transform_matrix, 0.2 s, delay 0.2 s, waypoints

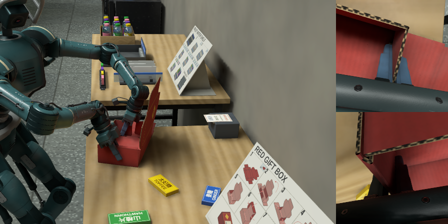R 488 -109 820, 47 -1 -88, 3 100 1, 11. L 446 133 798, -35 -1 -94, -3 100 0, 2. Base. Camera 842 -1582 1682, -11 91 -41, 99 14 4
right matrix: -0.881 0.032 0.471 0.488 0.031 0.999 -0.010 -0.109 -0.471 0.006 -0.882 0.820; gripper: 0.011
left matrix: -0.936 -0.034 -0.351 0.446 -0.032 0.999 -0.013 0.133 0.352 -0.001 -0.936 0.798; gripper: 0.002
base: 0.000 0.000 0.000

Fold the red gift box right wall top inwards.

right matrix: -0.888 0.037 0.458 0.492 0.031 0.999 -0.021 -0.111 -0.459 -0.005 -0.889 0.811; gripper: 0.004
left matrix: -0.921 -0.027 -0.388 0.440 -0.025 1.000 -0.011 0.133 0.389 -0.001 -0.921 0.784; gripper: 0.014
base: -0.001 0.000 0.001
